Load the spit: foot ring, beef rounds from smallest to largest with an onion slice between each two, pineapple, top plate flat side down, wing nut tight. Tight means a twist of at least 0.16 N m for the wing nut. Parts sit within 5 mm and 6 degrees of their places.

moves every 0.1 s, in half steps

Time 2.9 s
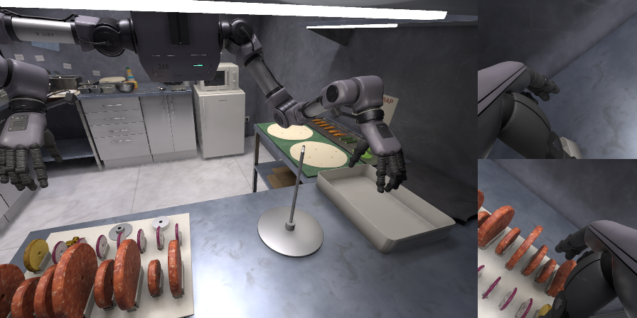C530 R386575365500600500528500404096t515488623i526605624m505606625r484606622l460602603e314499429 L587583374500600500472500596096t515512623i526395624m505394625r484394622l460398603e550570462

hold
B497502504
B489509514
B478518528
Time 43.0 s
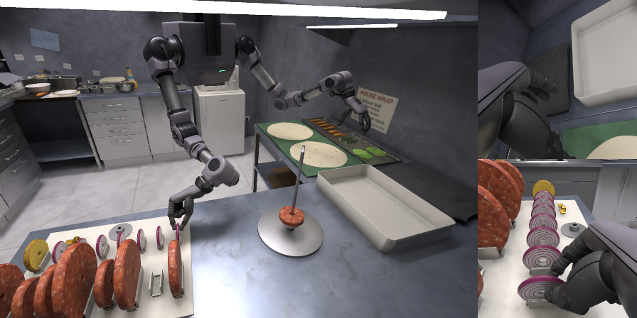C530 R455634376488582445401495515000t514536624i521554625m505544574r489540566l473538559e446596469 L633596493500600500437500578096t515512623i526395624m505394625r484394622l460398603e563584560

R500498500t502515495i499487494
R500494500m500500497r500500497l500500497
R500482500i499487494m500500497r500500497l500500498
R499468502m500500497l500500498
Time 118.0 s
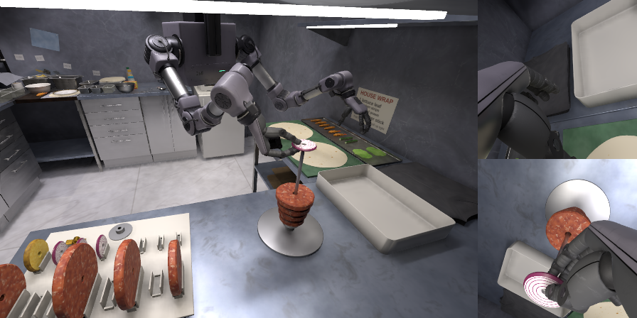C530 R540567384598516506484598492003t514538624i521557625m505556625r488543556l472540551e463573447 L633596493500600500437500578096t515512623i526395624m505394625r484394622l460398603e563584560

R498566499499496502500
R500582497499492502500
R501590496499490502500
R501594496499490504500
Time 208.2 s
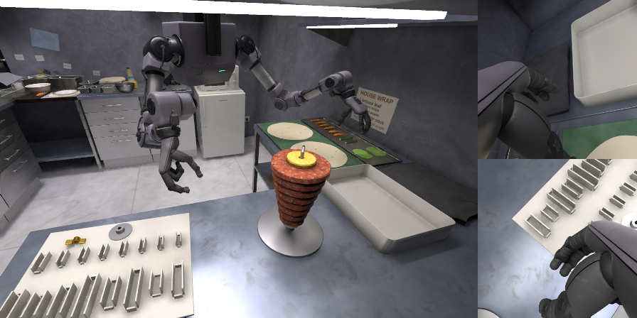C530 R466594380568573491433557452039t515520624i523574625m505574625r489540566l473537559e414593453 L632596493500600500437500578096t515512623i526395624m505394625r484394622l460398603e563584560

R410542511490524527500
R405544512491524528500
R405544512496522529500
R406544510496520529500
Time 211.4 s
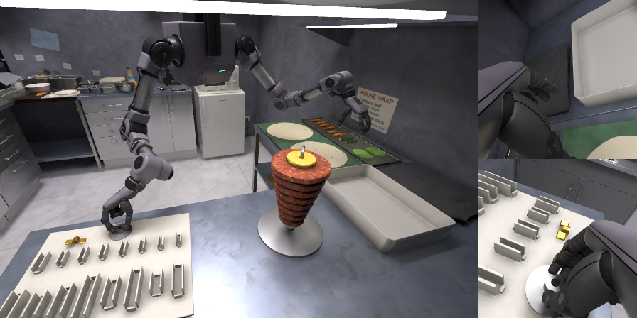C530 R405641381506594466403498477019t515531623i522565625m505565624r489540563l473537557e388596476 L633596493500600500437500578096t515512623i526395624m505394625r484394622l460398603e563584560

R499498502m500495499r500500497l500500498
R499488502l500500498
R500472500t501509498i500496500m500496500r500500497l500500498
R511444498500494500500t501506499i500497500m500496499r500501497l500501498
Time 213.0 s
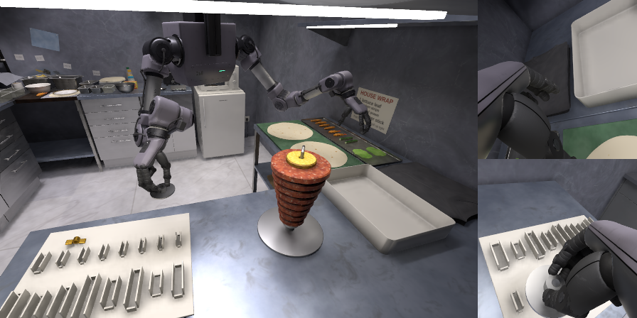C530 R448598382529595486442506419018t515532624i522564625m505565625r488543556l472540551e408597464 L633596493500600500437500578096t515512623i526395624m505394625r484394622l460398603e563584560

R573450499501460496500
R567454500500462497500
R570454499500460497500
R570456499501460496500
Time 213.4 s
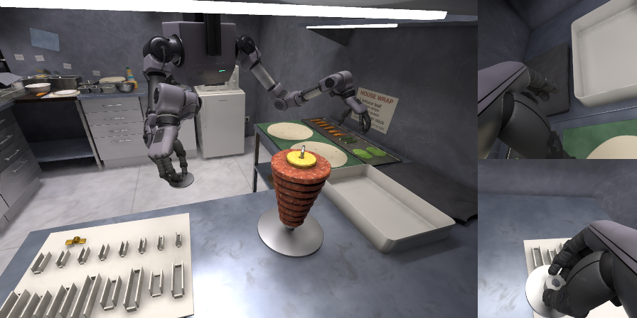C530 R463588382533594496468507405018t515532624i522564625m505565625r488543556l472540551e421596458 L633596493500600500437500578096t515512623i526395624m505394625r484394622l460398603e563584560

R568458498501462496500
R568460498500462497500
R570462499500462497500
R573462499500460497500
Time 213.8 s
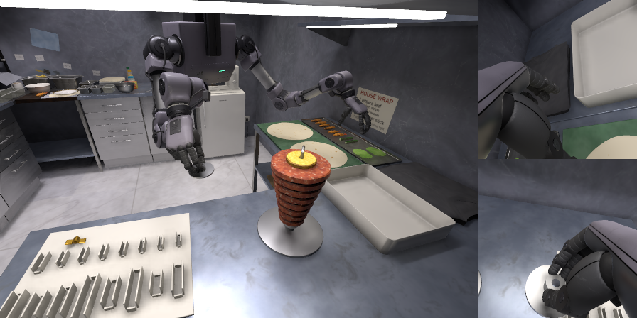C530 R478579382535593506496507400018t515532624i522564625m505565625r488543556l472540551e432592453 L632596493500600500437500578096t515512623i526395624m505394625r484394622l460398603e563584560

R571464498500460497500
R570466499500460497500
R570466499500462497500
R572468501500462497500
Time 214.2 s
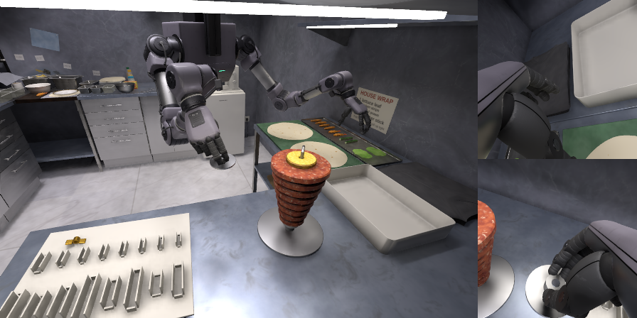C530 R493572382533593516525507403018t515532624i522564625m505565625r488543556l472540551e444585448 L632597493500600500437500578096t515512623i526395624m505394625r484394622l460398603e563584560

R572470501500462497500
R574470500498460496500
R574470500497462498500
R574472500495462496500
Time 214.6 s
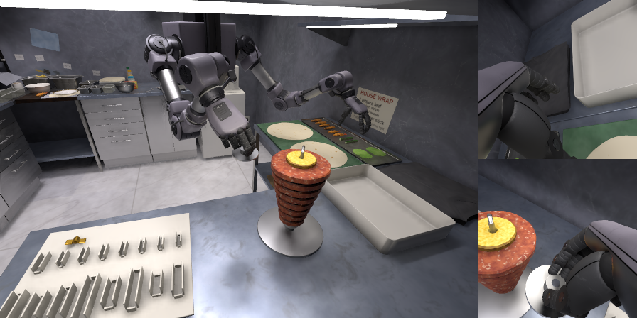C530 R508566383529593523551506414018t515532624i522564625m505565625r488543556l472540551e455577444 L632596493500600500437500578096t515512623i526395624m505394625r484394622l460398603e563584560

R576472501495462496500
R577474500495460496500
R577474500495462496500
R577476500494462495500
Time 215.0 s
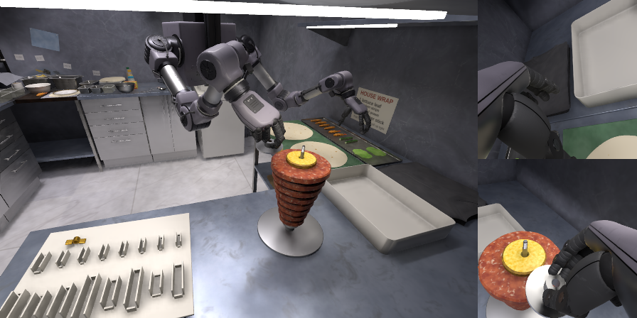C530 R524561383523593528574502432018t515532624i522564625m505565625r488543556l472540551e464566441 L633596493500600500437500578096t515512623i526395624m505394625r484394622l460398603e563584560

R576478501494464495500
R576482504494466495500
R574486505495472496500
R562496506497484498500
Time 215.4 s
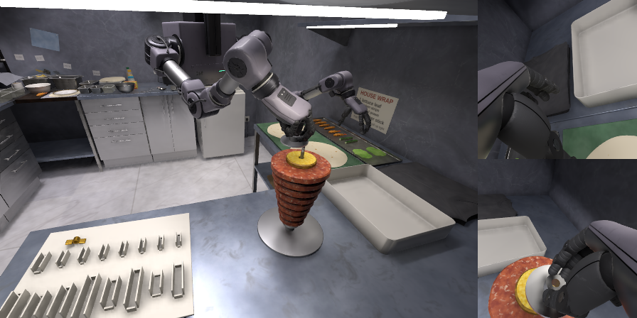C530 R540557384518594530588498453018t515532624i522564625m505565624r488543556l472540551e473553440 L632596493500600500437500578096t515512623i526395624m505394625r484394622l460398603e563584560

R544506508
R524510505
hold
hold
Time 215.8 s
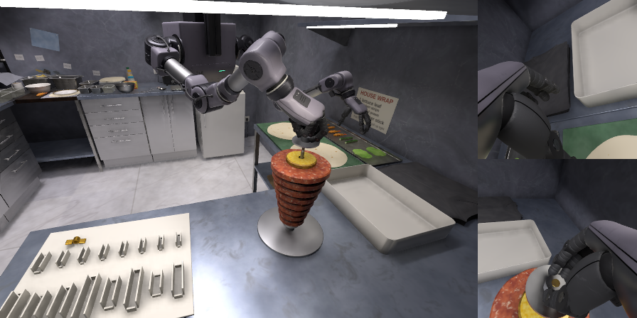C530 R546558385518594530589498454018t515532624i522564625m505565624r488543556l472540551e476550441 L632596493500600500437500578096t515512623i526395624m505394625r484394622l460398603e563584560

Rt500512496i500495499m500493497
hold
R497504500498500503500
R496510502496500505500
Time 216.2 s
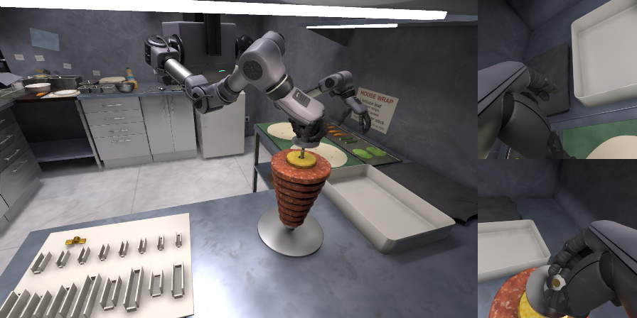C530 R546559385517594529589498454018t514532624i522564625m505565624r488543556l472540551e476550441 L632596493500600500437500578096t515512623i526395624m505394625r484394622l460398603e563584560

R498516503496500505500
R498518503496500505500
R499520502
R500520500
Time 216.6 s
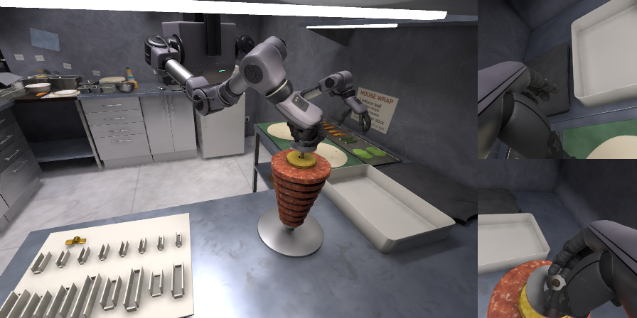C530 R545562385514595527589499454018t514532624i522564625m505565624r488543556l472540551e476552443 L633596493500600500437500578096t515512623i526395624m505394625r484394622l460398603e563584560

R500522500
R500522500
R500524500
R500522500
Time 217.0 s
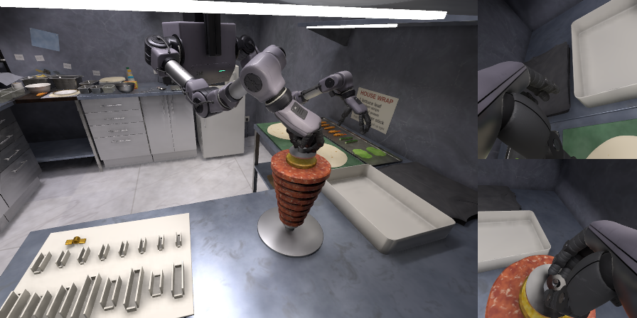C530 R545567385514595527589499454018t514532624i522564625m505565624r488543556l472540551e476555443 L633596493500600500437500578096t515512623i526395624m505394625r484394622l460398603e563584560

R498520499t502512496m500492497
R498512499
R498506499
hold
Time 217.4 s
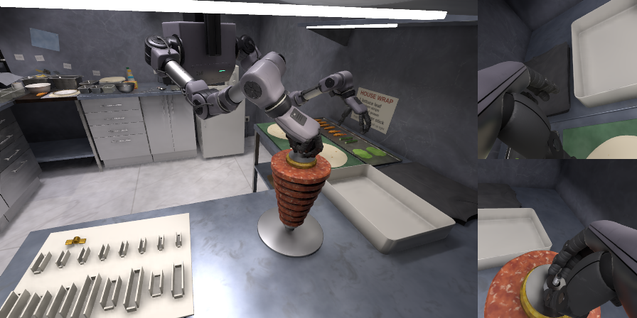C530 R545570385514595527589499454017t515532623i522564625m505565624r488543556l472540551e475556444 L633596493500600500437500578096t515512623i526395624m505394625r484394622l460398603e563584560

hold
hold
Rt501506499i500497500m500496499
R500500500t500499500i500499500m500499500
Ri500501500m500501500
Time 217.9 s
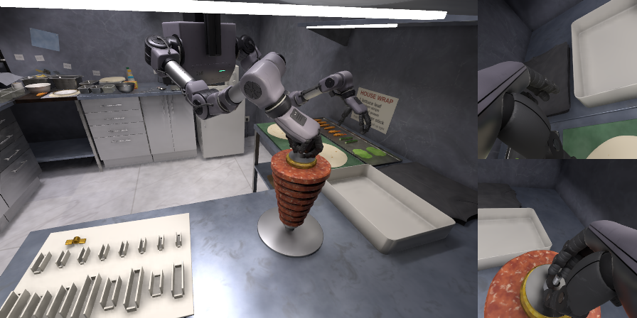C530 R545570385514595527589499454019t515531624i522565625m505566625r488543556l472540551e475556444 L633596493500600500437500578096t515512623i526395624m505394625r484394622l460398603e563584560

hold
R498500499t500500499i500501500m500501500
Rt500499500i500501500m500501500
Rt500495500i500505500m500505500
Rt500489501i501509500m500508500r500498504l500499504
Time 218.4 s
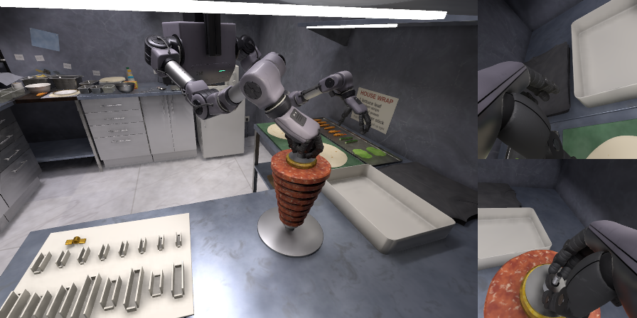C530 R545570385514595527589499454024t515529624i522568625m505568625r488543556l472540551e475556444 L633596493500600500437500578096t515512623i526395624m505394625r484394622l460398603e563584560

Rt500491501i501507500r500499505l500499505
Rm500503500r500499505l500499505
Rr500499505l500499504
Rt500499500r500499504l500499504
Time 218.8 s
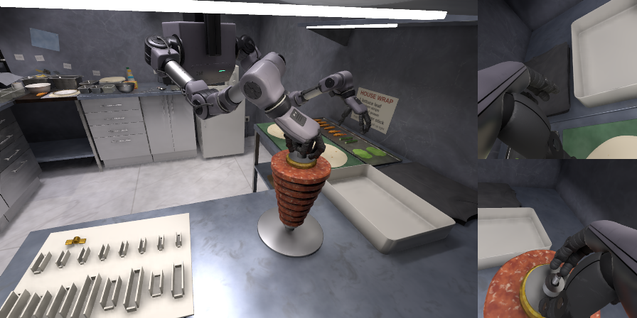C530 R545570385514595527589499454039t515520625i523574625m505575625r488542562l473539556e475556444 L633596493500600500437500578096t515512623i526395624m505394625r484394622l460398603e563584560

Rr500499504
hold
hold
hold
R500496500
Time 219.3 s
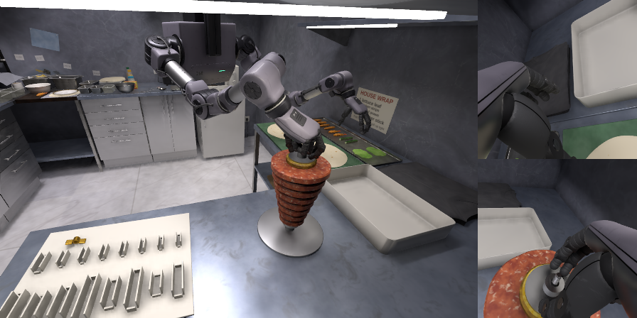C530 R545570385514595527589499454040t515520624i523574625m505575625r489541566l473538559e475556444 L633596493500600500437500578096t515512623i526395624m505394625r484394622l460398603e563584560

R498488499
R498476496
R496462489
R494454488
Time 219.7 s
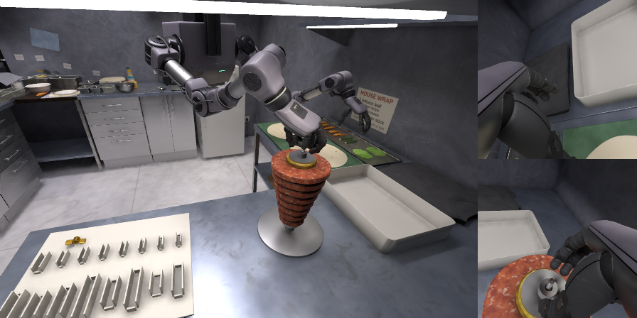C530 R544565384514595526589499454040t515520624i523574625m505575625r489541566l473538559e475554442 L633596493500600500437500578096t515512623i526395624m505394625r484394622l460398603e563584560

R494468491
R498486496
R500500500
hold
hold
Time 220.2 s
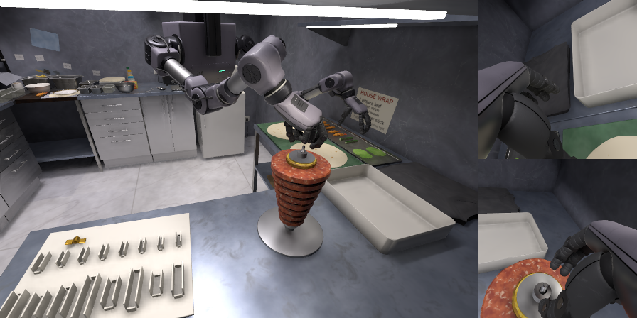C530 R544562383514595527589499454040t515520624i523574625m505575625r489541566l473538559e476551441 L633596493500600500437500578096t515512623i526395624m505394625r484394622l460398603e563584560

Rt500496501i501504501m500496498
Rt499487501i501514502m500481487
Rt500477500i502523501m500473471
Rt500474498i502524498m500475457
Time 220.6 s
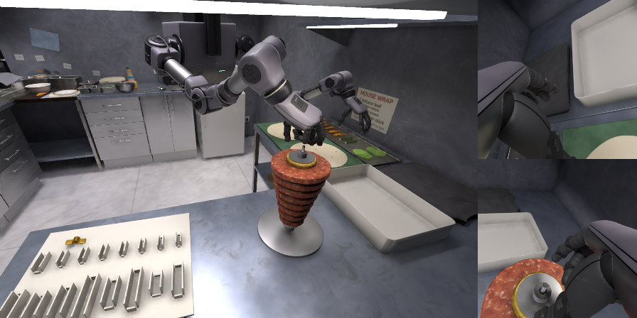C530 R544562383514595527589499454054t515503625i525594627m505551603r489541566l473538559e476551441 L633596493500600500437500578096t515512623i526395624m505394625r484394622l460398603e563584560

Rt501480497i502516497m500487468
Rm500499483
Rt500496499m500500492
hold
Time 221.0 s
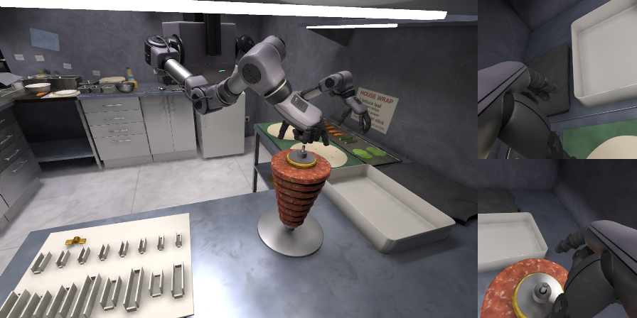C530 R544562383514595527589499454072t515488623i526605625m505544576r489541566l473538559e476551441 L633596493500600500437500578096t515512623i526395624m505394625r484394622l460398603e563584560

hold
hold
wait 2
R480504497499504502500t500506502i500496501
R455508497498508506500
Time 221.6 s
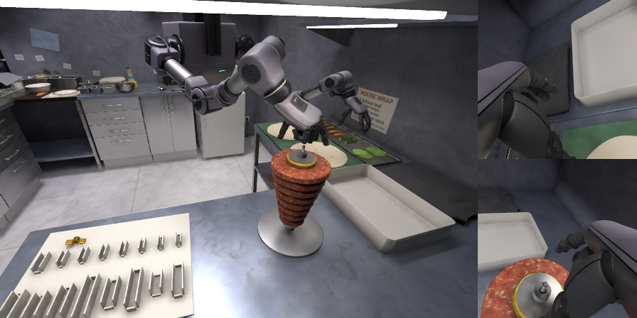C530 R543562383514595526588500453070t515489623i526604625m505543574r489541566l473538559e475552441 L633596493500600500437500578096t515512623i526395624m505394625r484394622l460398603e563584560

R425516494496516509500t500509501i499493501
R406520493494520511500t500509500i499492500
R394524492493522512500t500510500i499490500
R392524492495522514500t500510500i499490500
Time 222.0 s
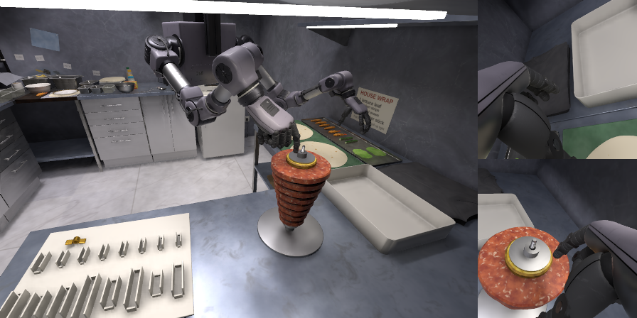C530 R525566381511597521581503442052t515501625i525593626m505543574r489541566l473538559e467564442 L632596493500600500437500578096t515512623i526395624m505394625r484394622l460398603e563584560

R393524493495524514500t500510500i499490500
R394526492493524512500t500511500i499490500
R394528492491524513500t500510500i499490500
R393530493491524513500t500509500i499489500
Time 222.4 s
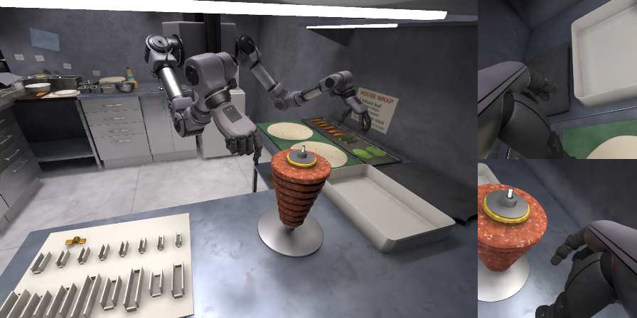C530 R502571380506599514570506429034t515513625i524580626m505543574r489541566l473538559e455575443 L633596493500600500437500578096t515512623i526395624m505394625r484394622l460398603e563584560

R395530495489524512500t500508500i499489500
R396532493486524512500t500507500i500494500
R396534493486524512500t500507500i500495500
R398536494486524512500t500509498i499487497m500500499r500500499
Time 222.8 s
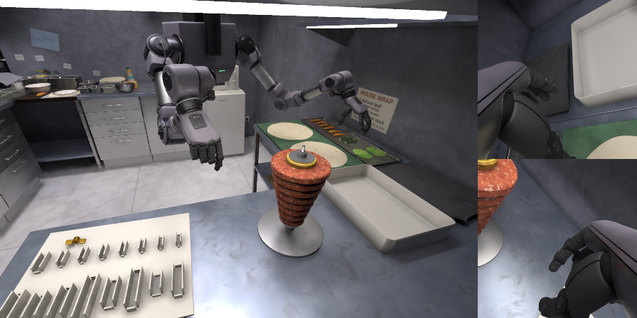C530 R480578378499600504555504417020t515522625i523570626m505543574r489541566l473538559e438585446 L633596493500600500437500578096t515512623i526395624m505394625r484394622l460398603e563584560

R402536492486522512500t500500499i500498500m500501500r500499500
R403540493486520512500t500502499i500498499m500501500
R400542494486518512500t500498501i501505501m500500501r500500501
R402544495487518515500
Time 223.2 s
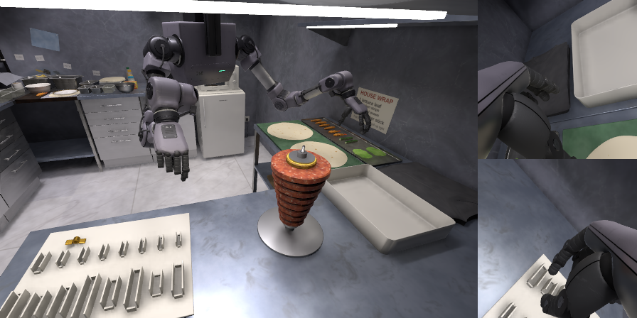C530 R459586376491599494542499409014t515525624i522566625m505544574r489540566l473538559e416591450 L633596493500600500437500578096t515512623i526395624m505394625r484394622l460398603e563584560

R403546493487518515500
R406548493487516515500
R406548493487514515500
R405552494488512516500
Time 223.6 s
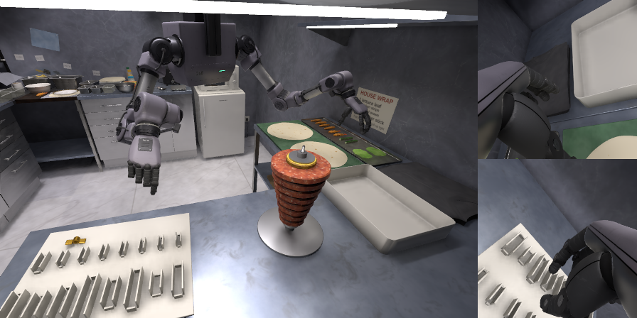C530 R438596375479597487531494405016t515525625i522568625m505544575r489540566l473538559e392589457 L633596493500600500437500578096t515512623i526395624m505394625r484394622l460398603e564584560

R408552494488512516500
R406554493489512514500
R409554492489512514500
R409556492491510513500
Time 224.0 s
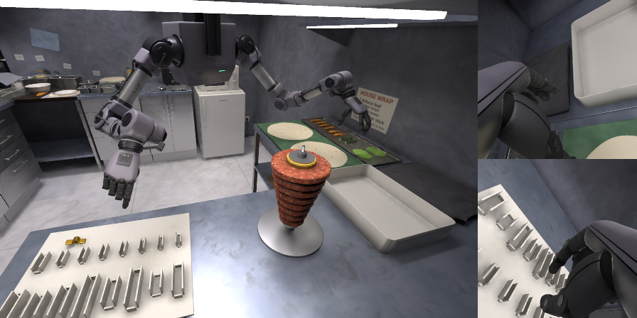C530 R418607373467592482524489403016t515525625i522568625m505544575r489540566l473538559e371581462 L632596493500600500437500578096t515512623i526395624m505394625r484394622l460398603e563584560

R409556495492510514500
R406558493492510514500
R409558492493508512500
R410560494493508512500
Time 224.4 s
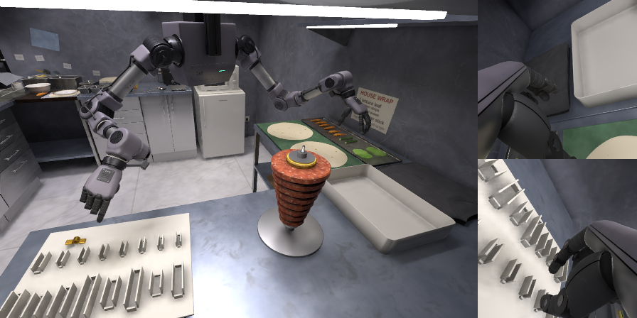C530 R399619371457588479518486403016t515525625i522568625m505544575r489540566l473538559e360572466 L633596493500600500437500578096t515512623i526395624m505394625r484394622l460398603e563584560

R409560492495508514500
R416558493496508512500
R429546495496506509500
R450532498497504508500
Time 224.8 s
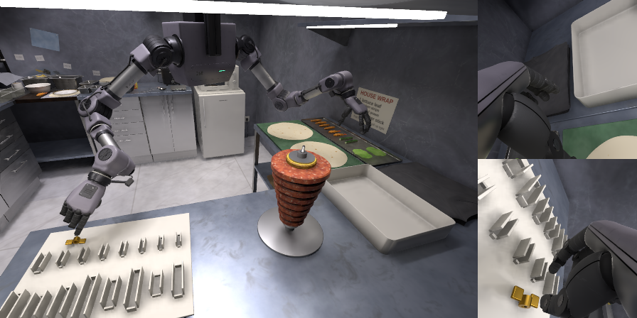C530 R381630370448583479514485402016t515525625i522568625m505544575r489540566l473538559e357571469 L633596493500600500437500578096t515512623i526395624m505394625r484394622l460398603e563584560

R474518498
R494506498499500502500
hold
hold
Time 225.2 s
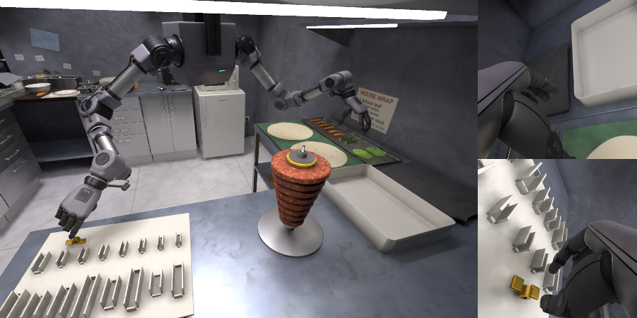C530 R378632370447582479514484402016t515525625i522568625m505544575r489540566l473538559e358572470 L633596493500600500437500578096t515512623i526395624m505394625r484394622l460398603e563584560

R491512498500498500500
R484526495500496500500
R479532495
R480532493
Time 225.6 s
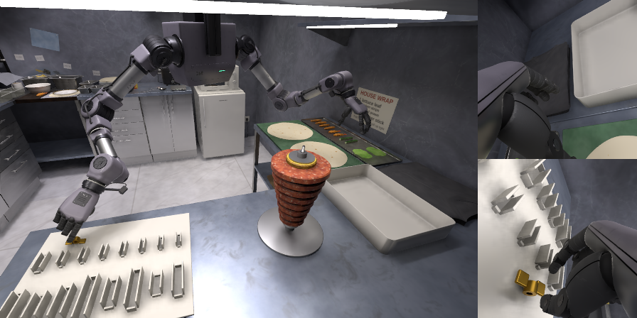C530 R375637369447582478516484403016t515525625i522568625m505544575r489540566l473538559e359574471 L632596493500600500437500578096t515512623i526395624m505394625r484394622l460398603e563584560

R483528493
R486522495t500503500i500499500
R490514497t500507500i500496500
R494506498i499492500
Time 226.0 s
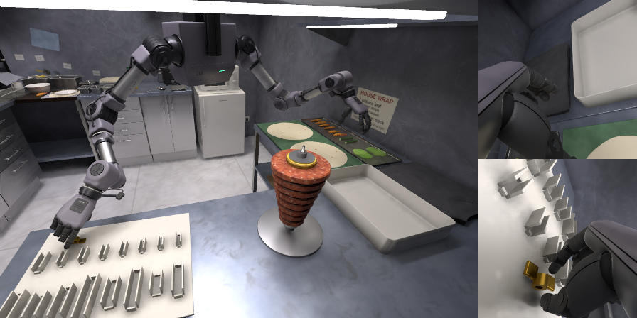C530 R372641368447582478516484403013t515527625i522566625m505544575r489540566l473538559e361576472 L633596493500600500437500578096t515512623i526395624m505394625r484394622l460398603e563584560

Rt500506500i499490500
Rt500505500i500495500
R500500500t500502499i500499499
Rt501506498i500495498m500500498r500500499
